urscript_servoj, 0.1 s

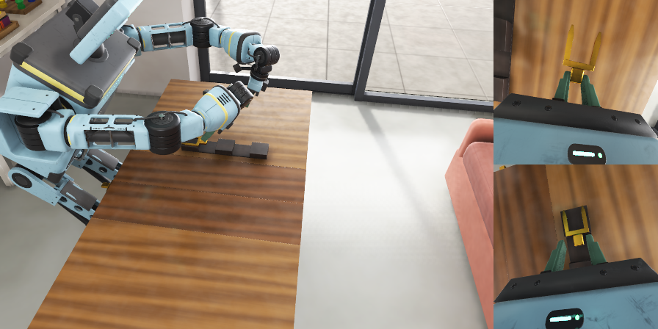R joints 121 -5 -95 57 -59 102 -116, 458 61 809, -58 -2 -81, -1 100 -1, 39. L joints 122 34 -87 70 -80 106 -141, 572 256 827, -33 -1 -94, -2 100 -1, 21. Torso joints 293. Base. Camera 777 -1004 1691, -12 72 -68, 99 16 0
servoj([2.1127, -0.0872, -1.6512, 1.0026, -1.0319, 1.7765, -2.0281]) # right
rq_move(165) # right
servoj([2.1305, 0.5957, -1.5183, 1.2211, -1.3957, 1.8538, -2.4684]) # left
rq_move(206) # left
set_torso([0.293])
set_base([0.000, 0.000, 0.0000])

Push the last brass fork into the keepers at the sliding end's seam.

servoj([2.0878, -0.0859, -1.6579, 0.9977, -1.0460, 1.7536, -2.0373]) # right
servoj([2.1307, 0.5948, -1.5181, 1.2192, -1.3948, 1.8554, -2.4689]) # left
rq_move(255) # left
